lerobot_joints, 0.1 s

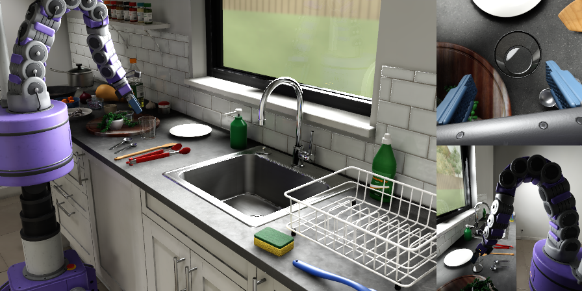R joints -15 9 8 35 -129 10 -33, 495 52 1052, 46 -13 -88, -27 -96 0, 94. Torso joints 226. Base. Camera -222 -1995 1613, 46 83 -33, 87 -49 -2
{"j1.pos": -14.9, "j2.pos": 9.4, "j3.pos": 7.9, "j4.pos": 35.5, "j5.pos": -128.8, "j6.pos": 10.0, "j7.pos": -33.5, "grip.pos": 100, "t1.pos": 225.7, "forward.pos": 0.0, "left.pos": 0.0, "turn_left.pos": 0.0}

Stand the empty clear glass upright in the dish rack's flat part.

{"j1.pos": -14.5, "j2.pos": 10.2, "j3.pos": 9.4, "j4.pos": 35.3, "j5.pos": -132.0, "j6.pos": 10.8, "j7.pos": -33.3, "grip.pos": 100, "t1.pos": 225.4, "forward.pos": 0.1, "left.pos": 0.1, "turn_left.pos": 0.0}
